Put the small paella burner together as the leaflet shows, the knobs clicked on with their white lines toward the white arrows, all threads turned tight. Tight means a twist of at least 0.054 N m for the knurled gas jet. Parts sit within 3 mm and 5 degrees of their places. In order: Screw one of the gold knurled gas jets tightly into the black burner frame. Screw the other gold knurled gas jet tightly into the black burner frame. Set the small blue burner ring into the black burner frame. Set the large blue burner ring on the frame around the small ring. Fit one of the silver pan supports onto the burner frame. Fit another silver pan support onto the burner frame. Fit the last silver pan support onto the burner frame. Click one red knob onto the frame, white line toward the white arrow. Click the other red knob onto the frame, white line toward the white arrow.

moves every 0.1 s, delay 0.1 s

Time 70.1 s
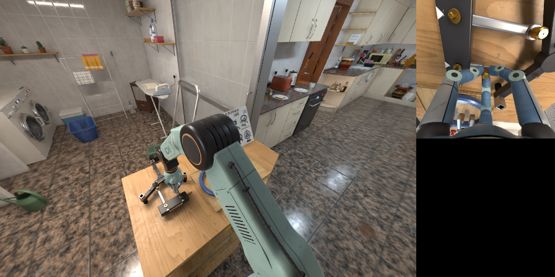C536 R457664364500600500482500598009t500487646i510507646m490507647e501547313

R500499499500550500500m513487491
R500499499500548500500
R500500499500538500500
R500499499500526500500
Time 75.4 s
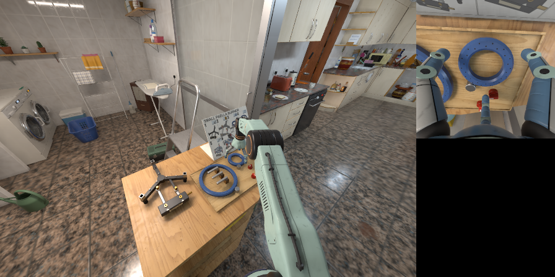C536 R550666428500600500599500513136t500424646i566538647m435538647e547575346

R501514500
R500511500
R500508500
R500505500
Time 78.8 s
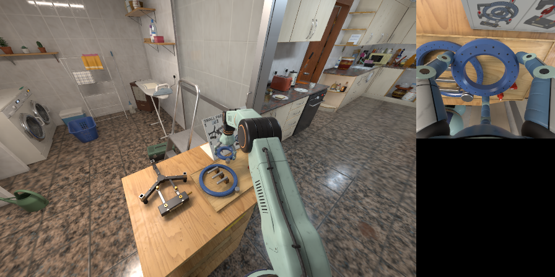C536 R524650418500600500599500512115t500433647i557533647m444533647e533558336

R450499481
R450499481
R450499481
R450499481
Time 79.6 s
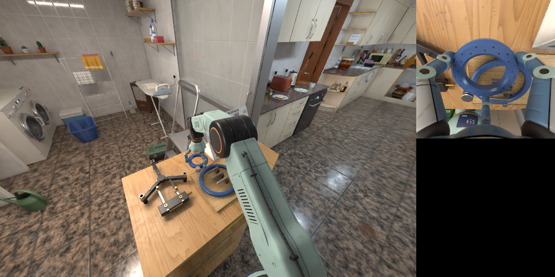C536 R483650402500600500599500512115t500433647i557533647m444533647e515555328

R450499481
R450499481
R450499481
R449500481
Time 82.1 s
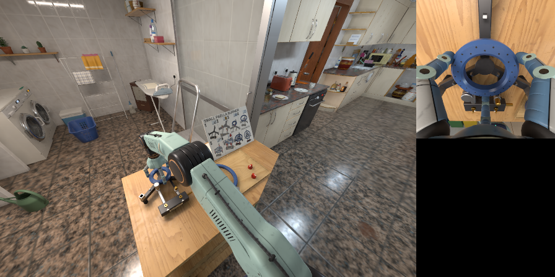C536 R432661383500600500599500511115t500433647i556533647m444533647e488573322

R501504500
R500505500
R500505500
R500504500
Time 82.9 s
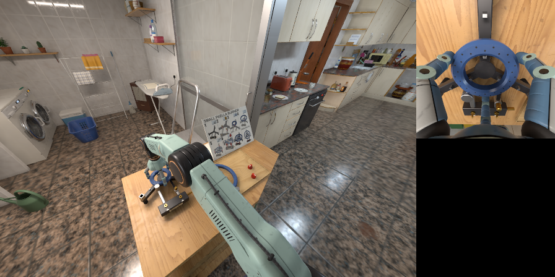C536 R431664383500600500599500511115t500433647i556533647m444533647e488574322

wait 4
Rt500507501i490494501m511494501
R500497500t500501500i499499500m501499500
R501488500t500498500i502501500m498501500
R504478500t500496500i503502500m497502500
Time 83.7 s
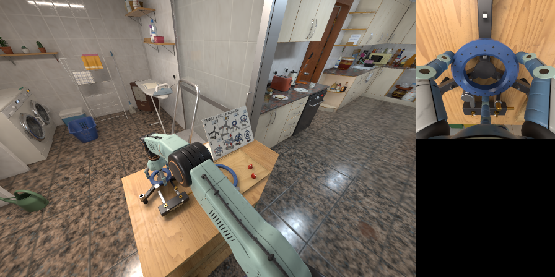C536 R432663383500600500599500511117t500432647i557533647m443533647e488574322

R521475500t500491500i508505500m492505500
R539480501t500493500i507504500m493504500
R552488502
R557496502
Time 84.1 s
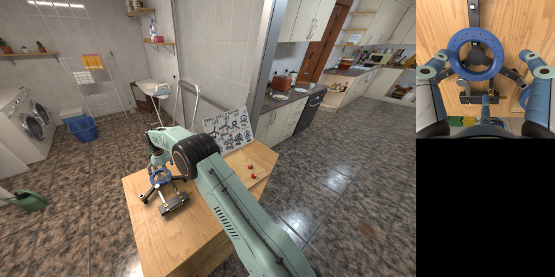C536 R443653384500600500599500511135t500424647i565538647m435538647e498558321

R558499502
R557499502500501499500
R558500502t500501500
R558500502
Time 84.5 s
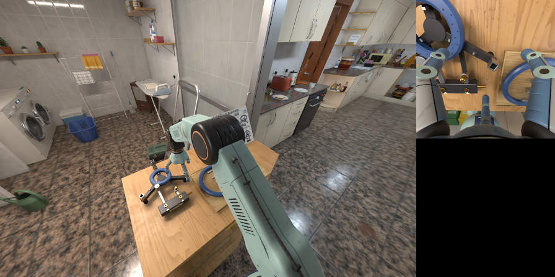C536 R465653385500600500599500511136t500423647i565538647m435538647e507549320

R558500502
R558500502499501500500
R557500502
R556503502
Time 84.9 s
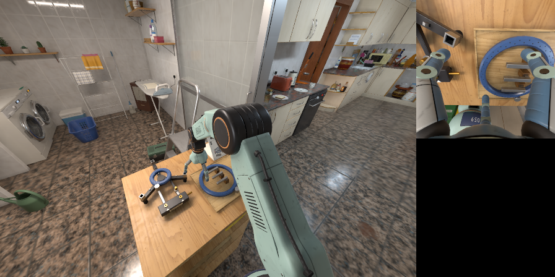C536 R494653386499600500600501510135t500424647i565538647m435538647e523540319

R551513502
R542522502500501499500
R525526501
R510524501
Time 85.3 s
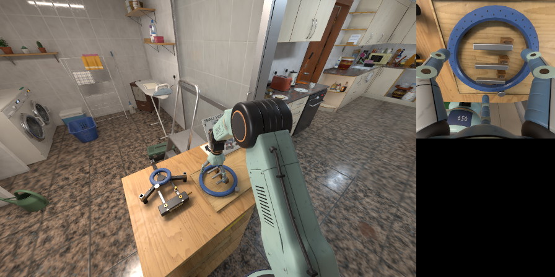C536 R515660387500600500600500509135t500424647i565538647m435538647e530541323

R502514500
R500504500
hold
hold
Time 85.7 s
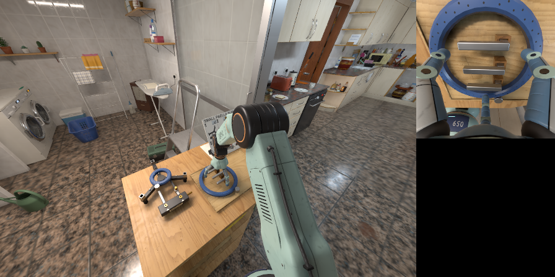C536 R516665387500600500600500509135t500424647i565538647m435538647e530543324

R499507501
R499513501
R500515501
R500513500
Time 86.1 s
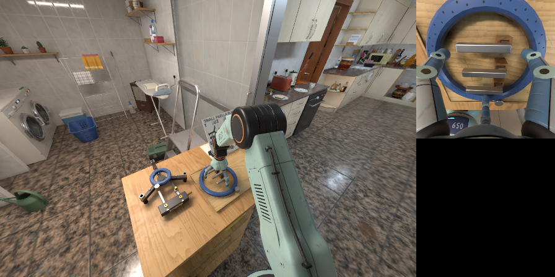C536 R516668387500600499600500509135t500424647i565538647m435538647e529545326

R500511500
R500508500
R500504500
hold
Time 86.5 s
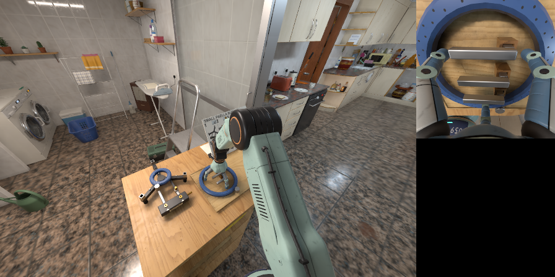C536 R516673387500600500600500509135t500424647i565538647m435538647e529547328

hold
Rt500493499i505503500m495503500
Rt500488496i510506496m490506496
Rt500489496i511506496m490506496
Rt500491496i511506495m490506495
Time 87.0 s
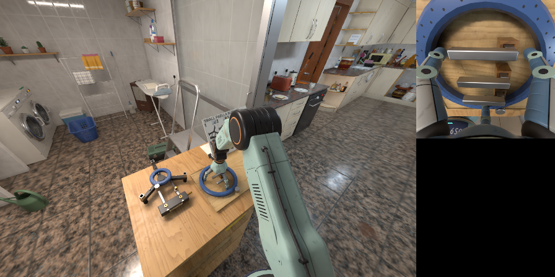C536 R516673387500600500600500509142t500416644i572542645m428542645e529547328

Rt500494498
Rt500496498i510506494m491505495
Rt500495497i516508489m488506493
Rt500491495m485508491
Rt500488494m484508490
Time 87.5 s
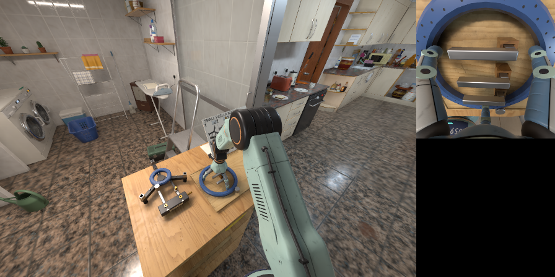C536 R516673387500600500600500509142t500414643i575544644m426543645e529547328

Rt500486492
Rt500483491
hold
R500499500
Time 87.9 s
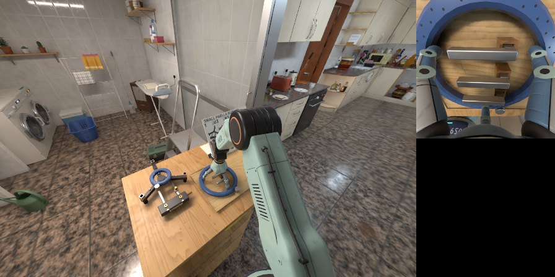C536 R516673387500600500600500509142t500413643i575543645m426542645e529547328

R499491500
R499480500
R500465500
R499455500
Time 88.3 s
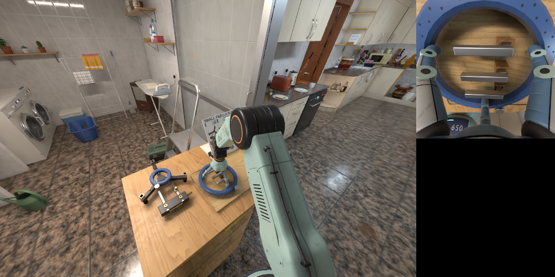C536 R516665387500600500600500509142t500411643i575542645m426541645e530543324

R489453500
R477458499500500500500
R463473498
R453488498
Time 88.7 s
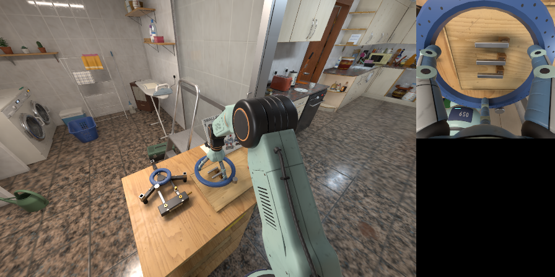C536 R506648387500600500600500509142t500411643i575542645m426541645e527537317

R448497498
R447499498
R447499497500499500500
R447498497
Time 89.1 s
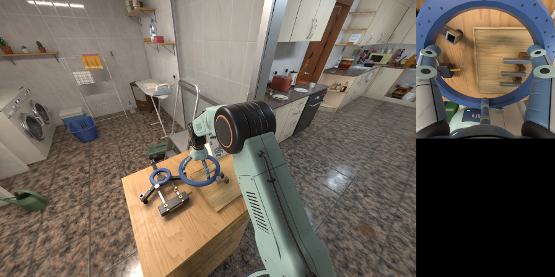C536 R486648386501600500600499509142t500411643i575542645m426541645e519540318

R447498497
R448499497
R447499498
R447498498500499501500
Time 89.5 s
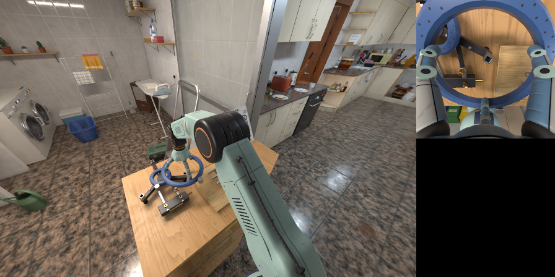C536 R460648384501600500600499510142t500411643i575541645m426541645e505550319

R447498497
R449500497
R455507498
R463514499
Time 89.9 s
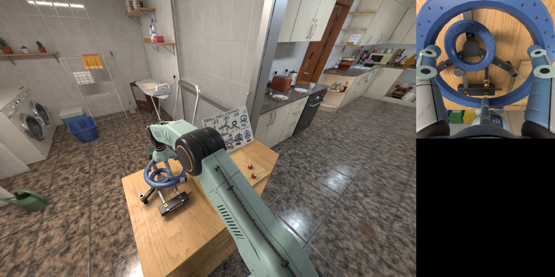C536 R438649383501600500599499510142t500411643i575541645m426541645e493563320

R477519499
R491518499
R499509500
R501501500
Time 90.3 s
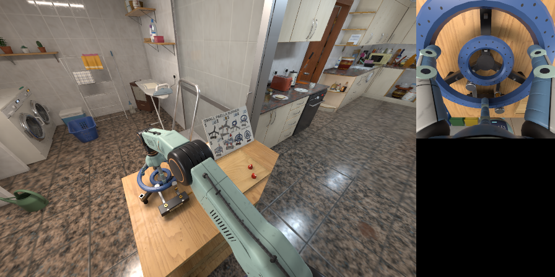C536 R432656383501600500599499510142t500411643i575541645m426541645e489571321

hold
hold
hold
R501501500
R502503500
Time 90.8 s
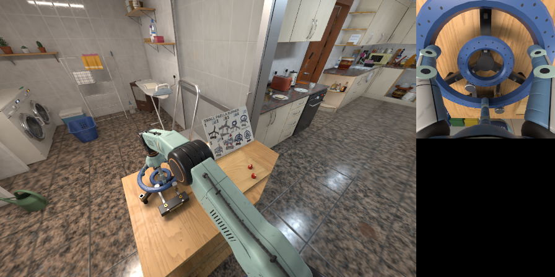C536 R432657383500600500599500510142t500411643i575541645m426541645e489571321

R502504500
R501503500
R500503500
R500503500
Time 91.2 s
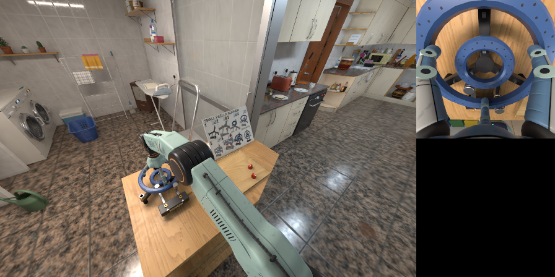C536 R432659383500600500599500510142t500411643i575541645m426541645e489572322

R500503500
R500503499
R500503499
R500503500
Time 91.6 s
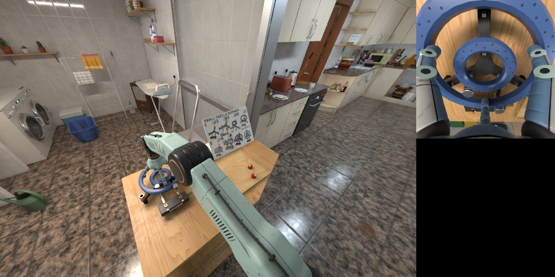C536 R432661383500600500599500510142t500411643i575541645m426541645e489573322

R501503500
R501503500
R500503500
R500503499
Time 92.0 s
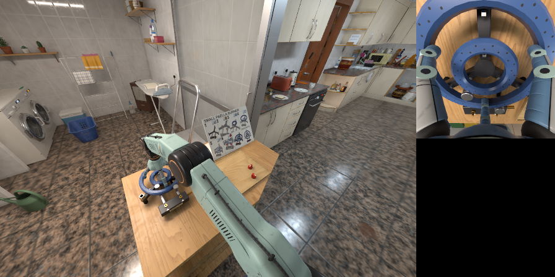C536 R432663383500600500599500510142t500411643i575541645m426541645e488574322

R500504499
R500498500
Rt500494497i508507495m491508494
Rt500490495i512511491m487511490
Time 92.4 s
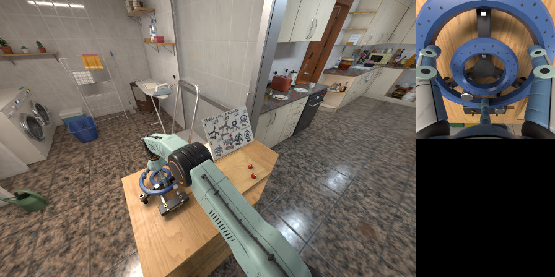C536 R432663383500600500599500510142t500411643i575542645m426541645e488574322

Rt500486492i513513490m487513490
Rt500481488i513514489
Rt500477484m487513489
Rt500498499i499504498m500504498
R500499499t500502500m500504497
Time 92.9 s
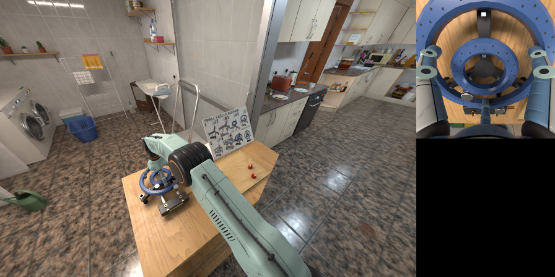C536 R432663383500600500599500510142t500412643i574543645m426543645e488574322

Ri501503498m498503498
Ri501502498m498501498
Rm499503498
Rt500499500i500502499
Ri500502499m499503498
Ri500502498
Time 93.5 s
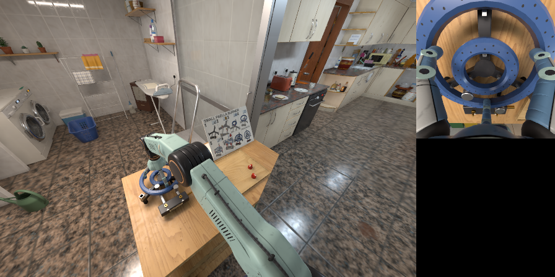C536 R432663383500600500599500510142t500413643i573548643m429546643e488573322

Rm499503498
R500501500m499503498
Rm499503498
R500499500i500502499m499502498
Rm499502498
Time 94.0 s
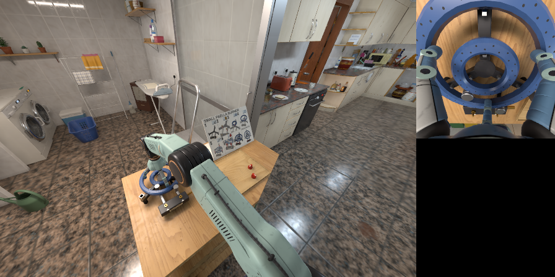C536 R432663383500600500599500510142t500413643i572548641m430548642e488574322

R501495500i500502498m499502498
R501485500i500502498m500502498
R500478500m500502498
R499476500
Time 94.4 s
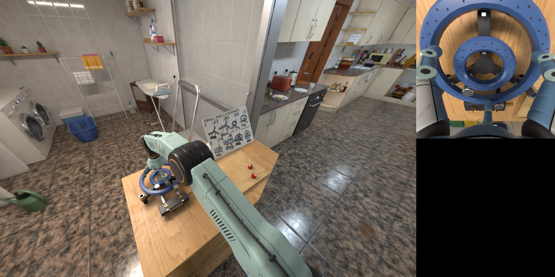C536 R432657383500600500599500510142t500413643i571551639m430550639e489571321

R500484500
R500493500
hold
hold
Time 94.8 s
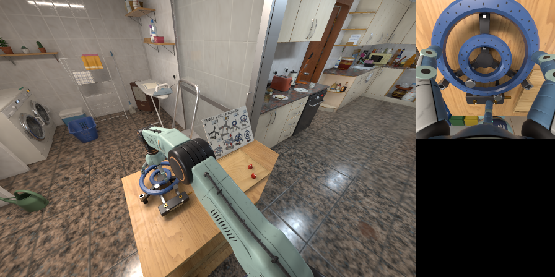C536 R432653383500600500599500510142t500413643i571551639m430551639e489569321

hold
R506500501500501500500t500517503i480479508m520478508
R512500502500503500500
R519499503500506500500t500514503i482482506m518481506
R524500504500508500500t500506501i488490502m513490502
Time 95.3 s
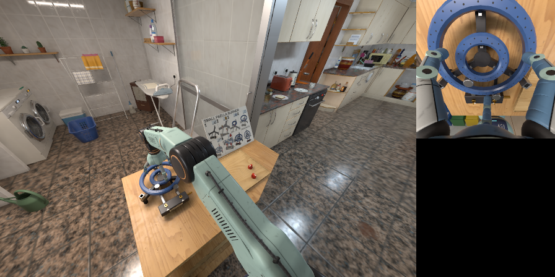C536 R435653383500600500600500508124t500426646i558537645m443536645e491567321

R530499506500510500500t500504500i490493500m511493500
R535500506500512500500t500503500i490494500m510494500
R536500506500514500500t500504500i490494500m510494500
R536499506500515499500t500508500i490494500m510494500
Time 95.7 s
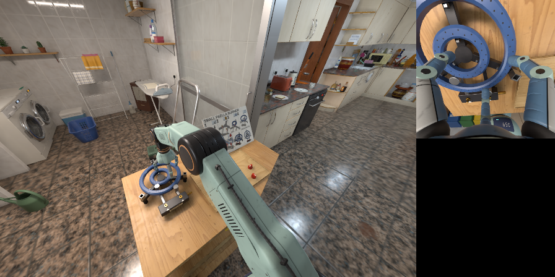C536 R449653386500600500600500491093t500433647i543525647m459524646e500558322

R536499507500516499500t500512500i490494500m510494500
R537500507500517500500t500515500i489494500m510494500
R537500507500517500500t500514500i489494500m510494500
R536499506500517499500t500511500i489494500m509495500
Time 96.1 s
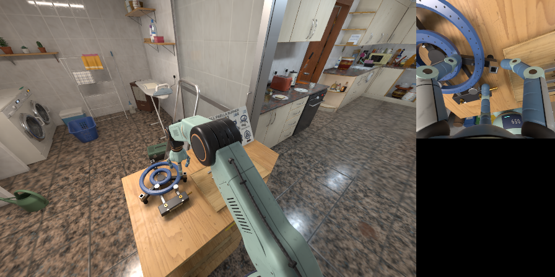C536 R465653389499600500594501467065t500448647i531518647m470517647e508552322

R536500506500518499500t500512500i495497500m504498500
R536500507500517500500t500512500i496497500m503498500
R536500507500516500500t500513500
R537499506500516499500t500513500
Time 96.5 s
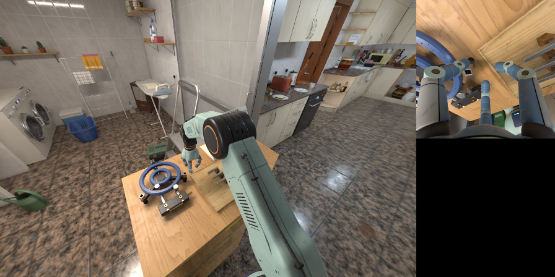C536 R481653392499600500582500443044t500463647i523513647m477513647e516548323

R536500506500516499500t500507498i491495497m509495497
R536500506500515500500t500505500i500500499m501500500
R536501506500513500500t500502500i501501500
R534502507500511499500m496502501
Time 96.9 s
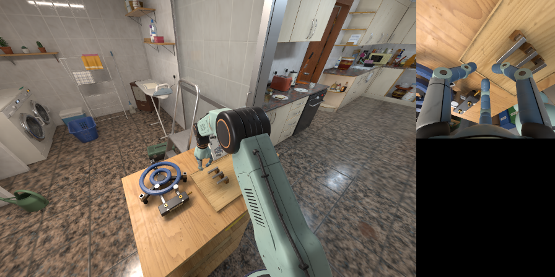C536 R497653395499600500567501426031t500473647i519511646m481511646e523545324

R530505506500509499500
R524507504500506500500
R515509502
R507509501
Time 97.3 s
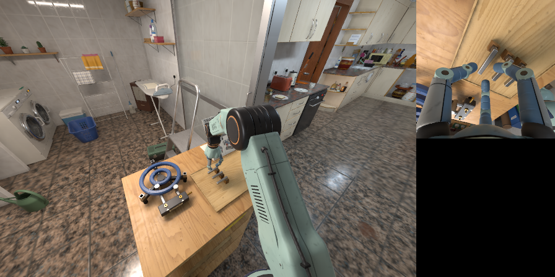C536 R509655397499600500558500418035t500474647i521512646m478512646e528546326

R502506501
hold
hold
hold
R500510500
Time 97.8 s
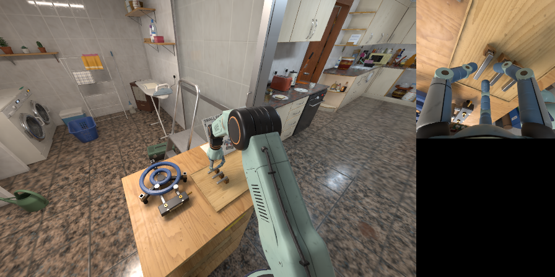C536 R510657397500600500558500418035t500474647i521512646m478512646e528546327

R499519501
R499519501
R500513500
R500507499
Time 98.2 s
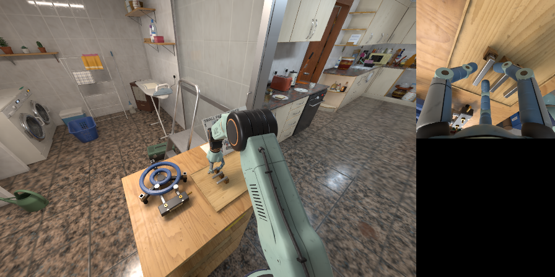C536 R510664397500600500558500418035t500474647i521512646m478512646e527550329

R500502500
hold
hold
Rt500505500i496498500m504498500
hold
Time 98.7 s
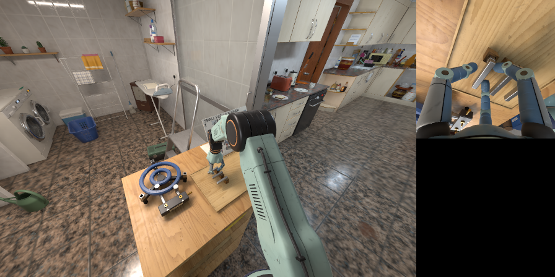C536 R510665397500600500558500418035t500474647i521513646m478512646e527550329

Rt500505500i496498500m504498500
Rt500505500i496497500m504498500
Rt500505500i496497500m504498500
Rt500505500i496497500m504498500
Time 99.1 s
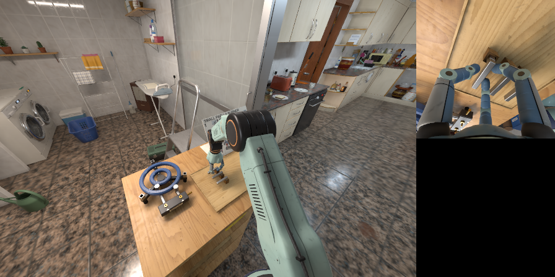C536 R510665397500600500558500418024t500480647i517510647m482510647e527550329

Rt500505500i496497500m504497500
Rt500500499i495497500m504497500
Rt500500499i495496499m500500499
Ri494496499m499500499
